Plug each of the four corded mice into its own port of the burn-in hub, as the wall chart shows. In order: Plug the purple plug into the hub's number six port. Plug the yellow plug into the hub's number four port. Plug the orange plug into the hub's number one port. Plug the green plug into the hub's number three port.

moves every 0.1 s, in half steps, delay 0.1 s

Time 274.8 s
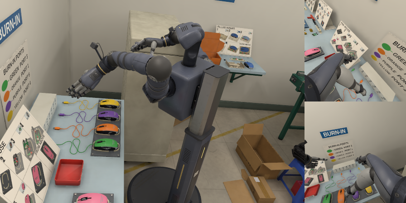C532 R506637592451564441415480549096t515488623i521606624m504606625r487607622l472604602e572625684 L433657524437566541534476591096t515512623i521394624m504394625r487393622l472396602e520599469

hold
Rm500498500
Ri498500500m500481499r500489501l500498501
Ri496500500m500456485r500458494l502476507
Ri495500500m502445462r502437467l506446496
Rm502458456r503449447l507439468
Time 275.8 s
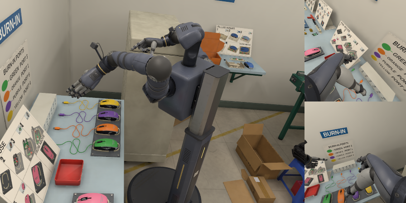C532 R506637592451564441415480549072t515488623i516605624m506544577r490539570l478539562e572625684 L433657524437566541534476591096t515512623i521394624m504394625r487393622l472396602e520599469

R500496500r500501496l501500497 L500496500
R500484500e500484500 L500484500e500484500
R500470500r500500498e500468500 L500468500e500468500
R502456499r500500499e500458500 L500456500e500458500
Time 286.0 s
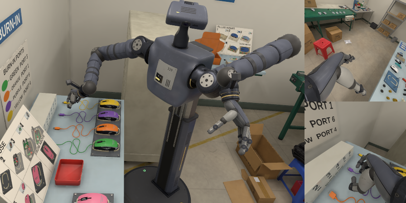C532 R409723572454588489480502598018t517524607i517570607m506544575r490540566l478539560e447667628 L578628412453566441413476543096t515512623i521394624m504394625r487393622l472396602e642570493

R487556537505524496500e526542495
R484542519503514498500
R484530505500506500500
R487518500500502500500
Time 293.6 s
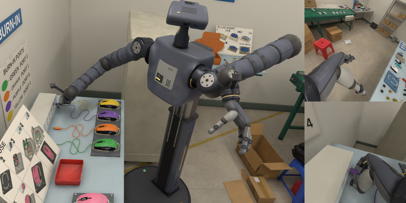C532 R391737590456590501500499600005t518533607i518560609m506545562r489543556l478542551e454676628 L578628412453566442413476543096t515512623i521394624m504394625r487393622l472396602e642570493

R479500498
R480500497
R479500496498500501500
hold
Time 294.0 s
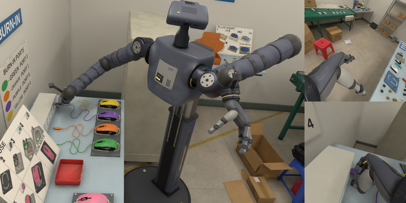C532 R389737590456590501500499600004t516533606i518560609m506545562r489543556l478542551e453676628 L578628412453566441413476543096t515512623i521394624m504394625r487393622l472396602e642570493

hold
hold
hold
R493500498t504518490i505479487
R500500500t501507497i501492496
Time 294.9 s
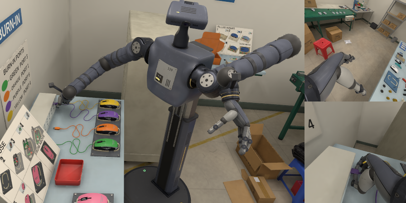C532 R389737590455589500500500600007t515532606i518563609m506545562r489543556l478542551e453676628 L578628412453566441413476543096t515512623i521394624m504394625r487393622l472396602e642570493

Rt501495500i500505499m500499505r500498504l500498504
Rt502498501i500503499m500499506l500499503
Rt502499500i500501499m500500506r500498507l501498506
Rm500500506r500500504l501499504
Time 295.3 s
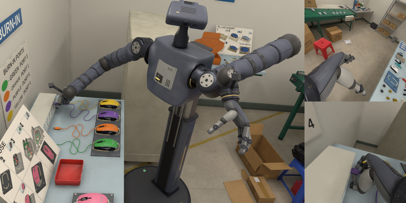C532 R389737590455589500500500600013t517528606i517567608m506544568r490541560l478540555e453676628 L578628412453566441413476543096t515512623i521394624m504394625r487393622l472396602e642570493

Ri500499500m500500505r500500504l500500503
Rm500499504l500500502
Rr500500502
Rr500500502
R502498499t500497500i500503499m500500501l501500501
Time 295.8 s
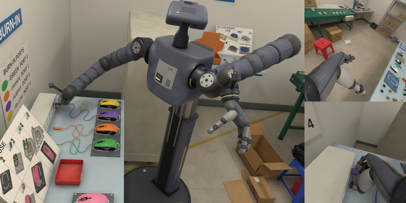C532 R389737590455589500500500600012t517528606i517566608m506543574r490541565l478539559e454676628 L578628412453566442413476543096t515512623i521394624m504394625r487393622l472396602e642570493

R506492501r500499501e495490506
R512484506500498500500i500503500
R520474517500496500500
R533470531500496500500
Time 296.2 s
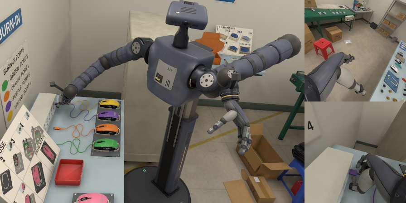C532 R392734592455589500499500600017t517525606i517570608m506543574r490540566l479539559e453672632 L578628412453566442413476543096t515512623i521394624m504394625r487393622l472396602e642570493

R539478553500496500500
R543496568500494500500
R532518566500494500500e532466553
R518536554500494500500e542504533
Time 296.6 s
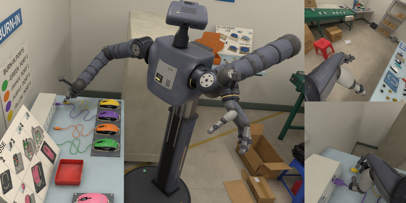C532 R400732604455589498495500600017t517525606i517570608m506543574r490540566l479539559e458662645 L578628412453566441413476543096t515512623i521394624m504394625r487393622l472396602e642570493

R506540535500496500500e540524517
R500532520e531530505
R497520510e522526499
R498512504e514518499
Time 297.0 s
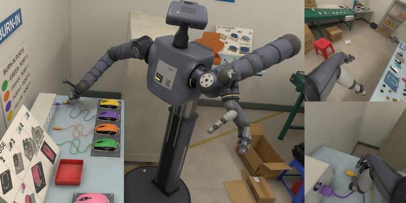C532 R400740610455589496493500600017t517525606i517570608m506543574r490540566l479539559e465668647 L578628412453566442413476543096t515512623i521394624m504394625r487393622l472396602e642570493

R498504501500498500500e509510498
Re503502500
hold
R500500500
hold
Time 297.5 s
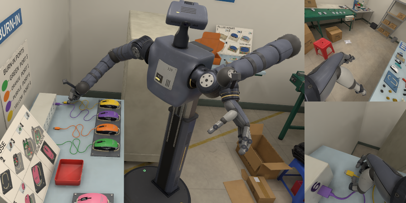C532 R400740610455589496492500600017t517525606i517570608m506543574r490540566l479539559e466669647 L578628412453566442413476543096t515512623i521394624m504394625r487393622l472396602e642570493

R496504501
R492508499i500499500e508520491
R488516497t500503500i500497499m500500499r500500499e512530486
R489522498t500500501i500499500m500501500r501500500e512530483
R493520500t500503499i500497499m500500499e512524486
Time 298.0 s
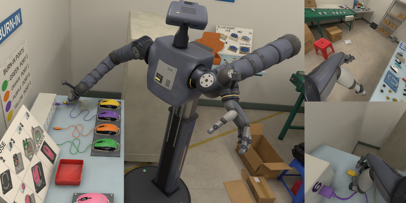C532 R398742610455589496492500600015t517526606i517568607m506543574r490540566l479539559e468674644 L578628412453566442413476543096t515512623i521394624m504394625r487393622l472396602e642570493

R497514500501500502500t500499500i500500501m500500501r500500501e513522490
R500510500t500500499e512518493
R500506500t500499500i500501500e511516494
Re508508497
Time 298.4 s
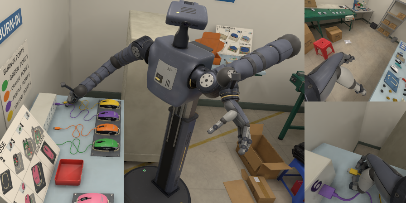C532 R397745610455589497492500600014t517526606i517567608m506543574r490540566l479539559e470677643 L578628412453566442413476543096t515512623i521394624m504394625r487393622l472396602e642570493

Rt500500501
R500502500
Rt500503501i500496501
Rt500504500
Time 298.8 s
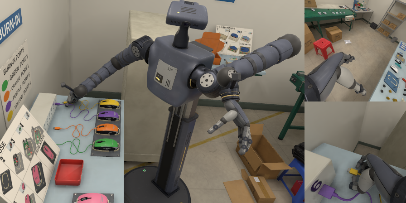C532 R397745609455589496492500600013t518527606i517566608m506543575r490540566l479539559e471678642 L578628412453566442413476543096t515512623i521394624m504394625r487393622l472396602e642570493

Rt500504500i500495500
Rt500503500i501495500
Ri501495500
Rt500502500i501495500
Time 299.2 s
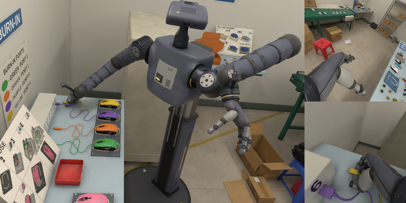C532 R397745610455589497492500600007t518531606i518561608m506543575r490540566l479539559e471678642 L578628412453566442413476543096t515512623i521394624m504394625r487393622l472396602e642570493

Ri500499500
Rt500502499i500497498m500500499r500500499
Rt500505498i501493497m500500497r500500497l500500498
Rt500508497i501491496
Rt500506498i501492497m500500497r500500497l501500497
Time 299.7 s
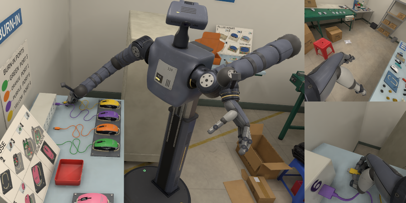C532 R397745610455589497492500600005t518532606i518560608m506543572r490540564l479539558e471678642 L578628412453566442413476543096t515512623i521394624m504394625r487393622l472396602e642570493

Rt500507497i501491496m500500497r500500497
Ri502491496m500500497r500500497l501501498
Rt501508497m500500497r500500497l500500498
Rm500500497r500500497l500500498
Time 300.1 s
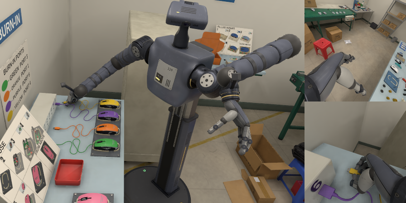C532 R397745610455589497492500600005t518532606i518560608m506544569r490540561l479540555e471678642 L578628412453566442413476543096t515512623i521394624m504394625r487393622l472396602e642570493

hold
Rt500510495i501489494m500500497r500501498l500501498
R500494500t501515492i503484491
R503486500t501517490i503482489m500501497r500501498l500501498e510504503
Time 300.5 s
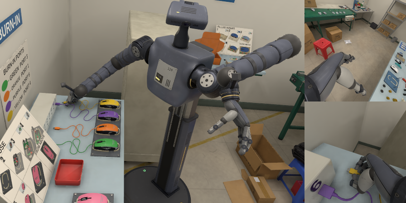C532 R397745610455589497492500600005t518532607i518560608m506544566r490540559l479540553e471678643 L578628412453566442413476543096t515512623i521394624m504394625r487393622l472396602e642570493

R506468501t501516491i504484490e518504507
R512452499t500511494i502488493m500501498r500501498l500501498e512494513
R515440484t500507496i502491495m500501498
R517440462m500501499r499501499
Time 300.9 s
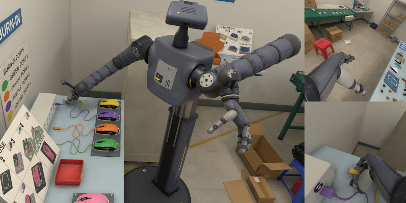C532 R399737609455589496492500600005t518532607i518560609m506545563r490541556l478541551e473677645 L578628412453566441413476543096t515512623i521394624m504394625r487393622l472396602e642570493

R513462433500502500500t500509496i502490495r499502499
R510488410t500510495i502488494
R509498398t500509495i501489494e472546426
R509500398t500507496i501491495e473542420
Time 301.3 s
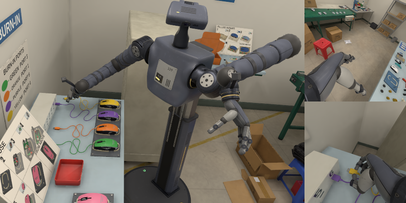C532 R402731594455589497493500600005t518532607i518560609m506545562r490543555l478542551e468684634 L578628412453566441413476543096t515512623i521394624m504394625r487393622l472396602e642570493

R509500401e478540417
R508502404500500500500e500552406
R504514422t501507497e513550413
R500528443e517538432
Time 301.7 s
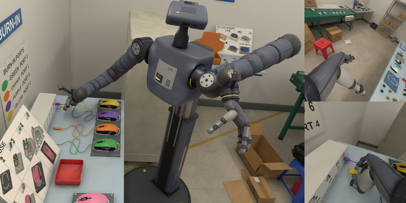C532 R404731573455589497493499600005t518532607i518560609m506545562r490543555l478542550e467694615 L578628412453566441413476543096t515512623i521394624m504394625r487393622l472396602e642570493

R489526468e511522454
R482520486e507512472
R485510496
R492504499
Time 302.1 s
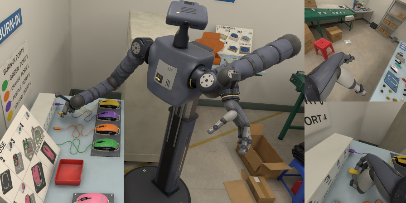C532 R401736567455589498493499600006t518532607i518560609m506545562r490543555l478542550e469697608 L578628412453566442413476543096t515512623i521394624m504394625r487393622l472396602e642570493

hold
hold
hold
hold
R491500502
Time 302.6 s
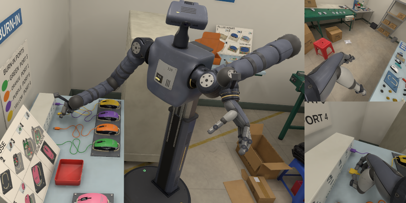C532 R401736566455589497493499600006t518532607i518560609m506545562r490543555l478542550e469697608 L578628412453566442413476543096t515512623i521394624m504394625r487393622l472396602e642570493

R481500502500498500500
R477498499
R480498497500498500500
R484500499
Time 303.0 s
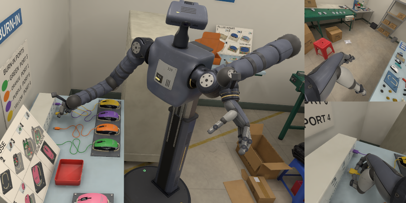C532 R397736566455589497492499600006t518532607i518560609m506545562r490543555l478542550e467697607 L578628412453566442413476543096t515512623i521394624m504394625r487393622l472396602e642570493

R487500500
R490500500
R493500498500502500500
R496500498500504500500
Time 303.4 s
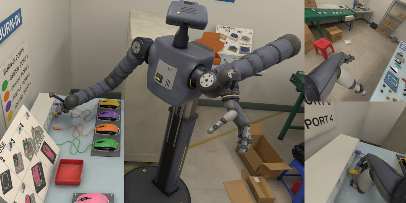C532 R394736566455589497492499600006t518532607i518560609m506545562r490543555l478542550e466696606 L578628412453566442413476543096t515512623i521394624m504394625r487393622l472396602e642570493

R496500498500504500500t500508496m500500501r500500501
R494500499500504500500t501512494i503487493l500500501
R494500499500506500500t501514492i503485491
R494500499t501517491i503483489
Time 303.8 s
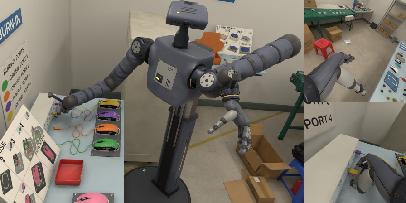C532 R394736566455589499496499600005t518533606i520560609m506546563r490543556l478542551e465696604 L578628412453566442413476543096t515512623i521394624m504394625r487393622l472396602e642570493

R492500499500504500500t502519490i502481487
R490500497500504500500t503521488i502478485r500500499
R490500497500504500500t504523486i504476483
R488500497498504501500t506525483i506474480
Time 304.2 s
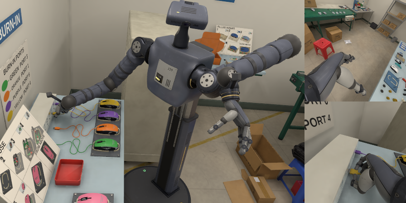C532 R393736566455589500499499600005t516533606i518560609m506546563r490543556l478542551e465696602 L578628412453566442413476543096t515512623i521394624m504394625r487393622l472396602e642570493

R483500498498504501500
R480500497
R479502498l501500499
R476500498
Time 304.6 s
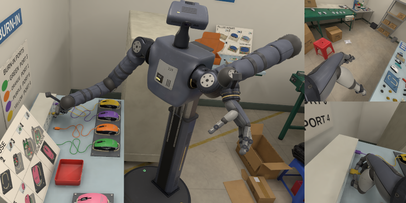C532 R391736566455589501500500600005t517533606i518560609m506546563r490543556l478542551e464696601 L578628412453566442413476543096t515512623i521394624m504394625r487393622l472396602e642570493

R482500499
hold
R489498498
hold
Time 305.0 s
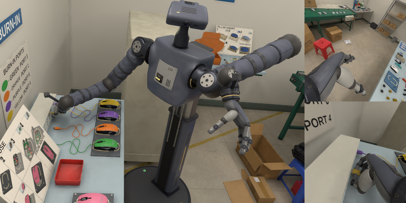C532 R391737566455589501500500600004t517534606i518560609m506546563r490543556l478542550e463696600 L578628412453566441413476543096t515512623i521394624m504394625r487393622l472396602e642570493

hold
hold
hold
Rt506524485
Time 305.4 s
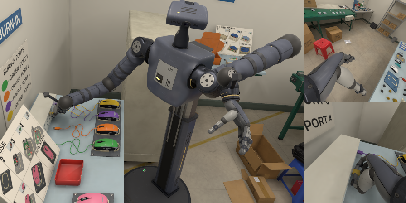C532 R390737566455589501500500600004t517534606i518560609m506546563r490543556l478542550e463696600 L578628412453566441413476543096t515512623i521394624m504394625r487393622l472396602e642570493

hold
hold
hold
hold
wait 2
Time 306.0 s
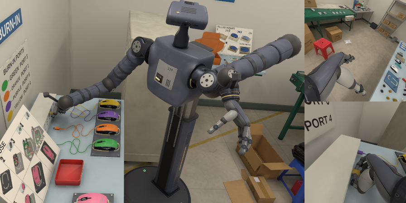C532 R390737565455589501500500600004t517534606i518560609m506546563r490543556l478542550e463696600 L578628412453566441413476543096t515512623i521394624m504394625r487393622l472396602e642570493

R492498499
R490498497
R489498498
R488500497
hold
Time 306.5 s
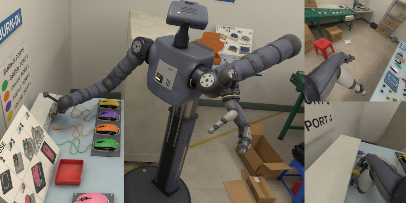C532 R390737565455589501501499600004t517534606i518560609m506546563r490543556l478542550e463696600 L578628412453566442413476543096t515512623i521394624m504394625r487393622l472396602e642570493

hold
hold
R493500500t503513494i503485491
R498500501t500499500i500499500
R498500501i499501500
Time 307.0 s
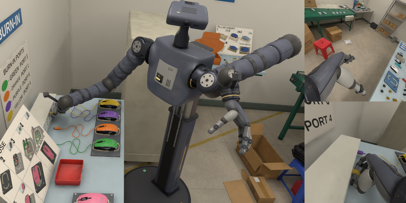C532 R390737566454589501501500600005t517533606i520560609m506546563r490543556l478542550e463696600 L578628412453566442413476543096t515512623i521394624m504394625r487393622l472396602e642570493

Rt500497500i499503500
Rt500496500i499504499
Rt500495501
Rt500498500i499504500m500500501r500500501l500500501
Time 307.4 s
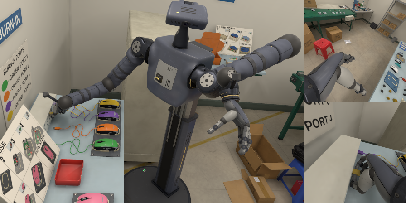C532 R389737565455589500500500600011t517529606i518564609m506546563r490543556l478542550e463696600 L578628412453566441413476543096t515512623i521394624m504394625r487393622l472396602e642570493

R503500500i499502500m500499505r500498504l500499503
R508500501500498500500i500500499m500498507r500499504l501497504
R517500502501496502500m500498508r500498507l500499504
R524502505501492502500m500500505l500499502
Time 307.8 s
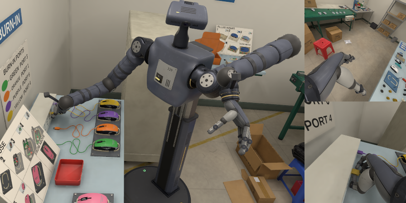C532 R392737566454589500498499600011t517529606i517565608m506543571r490541562l478540555e464696601 L578628412453566442413476543096t515512623i521394624m504394625r487393622l472396602e642570493

R526502505500492503500m500500504r500500504l500500502
R522500503498494501500r500500502
R516500501500496500500r500500502l501500502
R508502501500496500500
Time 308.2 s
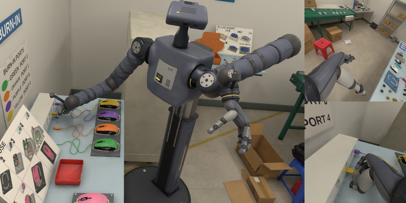C532 R396737566453588498494500600011t517529606i517565608m506543574r490540565l478539557e468697606 L578628412453566441413476543096t515512623i521394624m504394625r487393622l472396602e642570493

R506502501l500500502
Rr500500501l500500502e496496505
hold
hold
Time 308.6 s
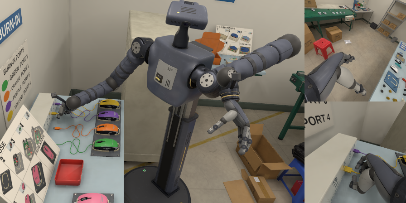C532 R397737567453588497493500600011t517529606i517565608m506543574r490540566l478539559e467697607 L578628412453566441413476543096t515512623i521394624m504394625r487393622l472396602e642570493

hold
R503490498t500496500i500504500
R511480494
R521470484
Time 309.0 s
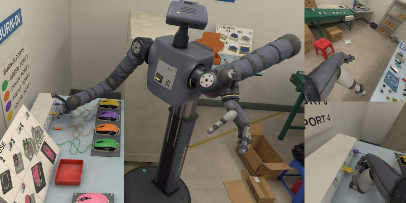C532 R398734566453588497493500600016t517525606i517569608m506543574r490540566l479539559e467697607 L578628412453566442413476543096t515512623i521394624m504394625r487393622l472396602e642570493

R529468469
R530478440500500497500e530530433
R529496421e551540397
R523520423500500497500e552532399
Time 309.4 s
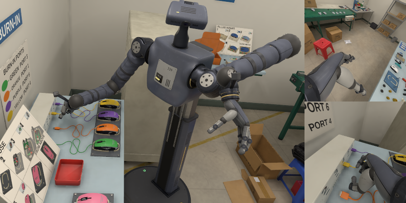C532 R404731555455589497493500600017t517525606i517569608m506543574r490540566l479539559e473702594 L578628412453566441413476543096t515512623i521394624m504394625r487393622l472396602e642570493

R511536437e535514427
R504540462e517506455
R500532480500500500500
R498522491
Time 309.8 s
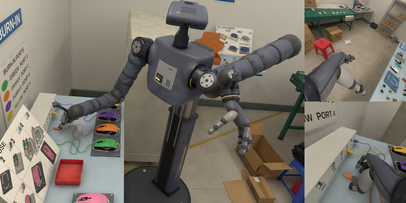C532 R405738545455589497493500600017t517525606i517569608m506543574r490540566l479539559e478704583 L578628412453566442413476543096t515512623i521394624m504394625r487393622l472396602e642570493

R499512496
hold
hold
hold
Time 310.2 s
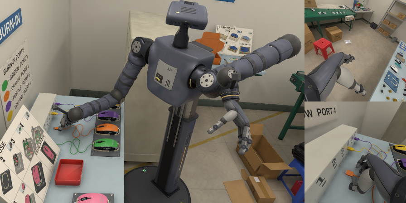C532 R405740544455589497493500600017t517525606i517569608m506543574r490540566l479539559e478704583 L578628412453566442413476543096t515512623i521394624m504394625r487393622l472396602e642570493

R498500501
hold
R494504499
R490510500i500499500
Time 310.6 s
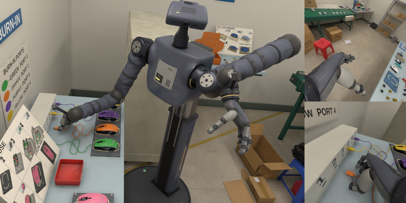C532 R404740544455589497493500600017t517525606i517569608m506543574r490540566l479539559e478704582 L578628412453566442413476543096t515512623i521394624m504394625r487393622l472396602e642570493

R487516500t500503500i500497499m500500499r500500499
R489520498t500500501i500499500m500500501r500499500
R492520499t500503499i500497499m500500499r500500499
R497514500t500500501i500501500m500500501r500500501
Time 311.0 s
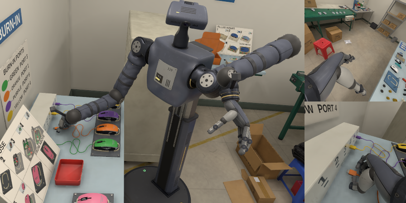C532 R402744544455589497493500600014t517526606i517567607m506543574r490540566l479539559e477703581 L578628412453566442413476543096t515512623i521394624m504394625r487393622l472396602e642570493

R500508500t500500499
R500506500t500499500
R500504500
Rr500500499
